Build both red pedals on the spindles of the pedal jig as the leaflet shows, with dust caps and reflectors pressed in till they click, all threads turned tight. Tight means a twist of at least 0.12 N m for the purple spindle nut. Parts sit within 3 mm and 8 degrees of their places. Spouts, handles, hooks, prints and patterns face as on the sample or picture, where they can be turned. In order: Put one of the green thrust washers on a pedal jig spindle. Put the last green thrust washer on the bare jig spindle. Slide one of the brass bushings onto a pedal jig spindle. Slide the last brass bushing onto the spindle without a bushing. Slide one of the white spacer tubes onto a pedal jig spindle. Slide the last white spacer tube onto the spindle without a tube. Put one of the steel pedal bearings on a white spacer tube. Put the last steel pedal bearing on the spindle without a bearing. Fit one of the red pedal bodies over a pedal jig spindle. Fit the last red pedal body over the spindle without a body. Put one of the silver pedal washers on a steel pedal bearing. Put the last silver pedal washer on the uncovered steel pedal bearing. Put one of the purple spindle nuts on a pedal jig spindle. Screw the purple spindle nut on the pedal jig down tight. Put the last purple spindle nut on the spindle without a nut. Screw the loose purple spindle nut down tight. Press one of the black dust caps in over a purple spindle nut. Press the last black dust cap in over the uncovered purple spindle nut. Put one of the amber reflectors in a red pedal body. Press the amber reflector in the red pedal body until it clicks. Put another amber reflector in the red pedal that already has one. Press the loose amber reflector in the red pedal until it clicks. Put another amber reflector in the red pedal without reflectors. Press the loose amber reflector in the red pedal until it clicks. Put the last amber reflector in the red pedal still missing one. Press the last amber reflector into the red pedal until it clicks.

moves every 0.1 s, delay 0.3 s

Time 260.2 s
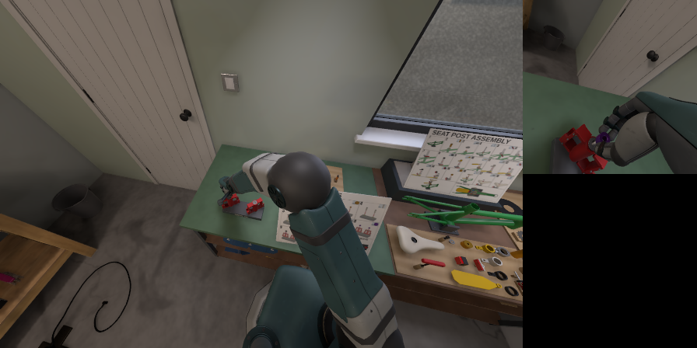C552 R459677360499600501441499581012t516532624i524559626m506559625e514558293 E525552

R500501500
R500501501
R500501501
R501501500t500509497
R501501499
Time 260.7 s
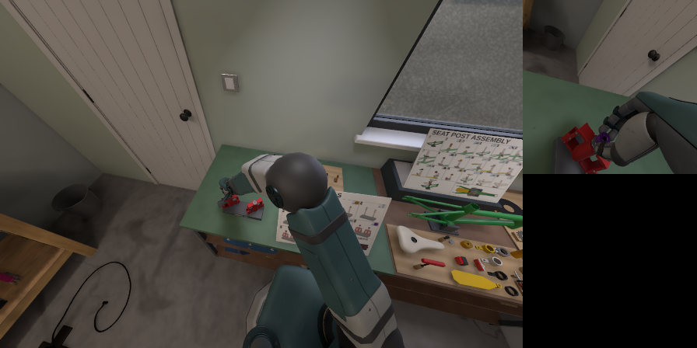C552 R459679360499600501441499580012t516532624i524559626m506559625e513559293 E525552

hold
hold
R500500500
hold
hold
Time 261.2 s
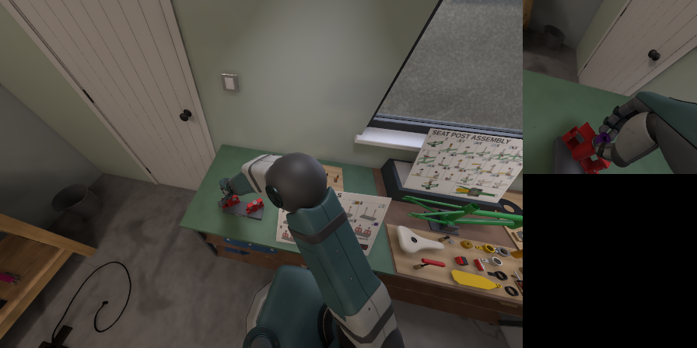C552 R459679360499600501441499581012t515532624i524559626m506559625e513559294 E525552

R500503500
R500506500
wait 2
Rt502507498i499496498m500498499
Rt501502500i500499500m500499500
Rt500499500i500501500m500501500
